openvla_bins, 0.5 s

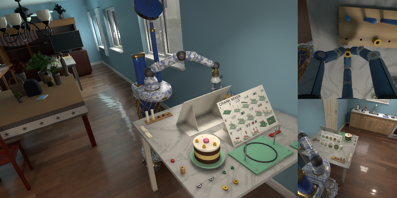R 651 -80 1892, 17 90 41, 8 40 -91, 12, tips 0 -13 147, 13 8 147, -12 7 147. Base. Camera 876, -16 -90 -41

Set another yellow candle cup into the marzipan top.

59 140 68 130 135 132 0 128 128 128 128 128 128 128 128 128 128 128 128
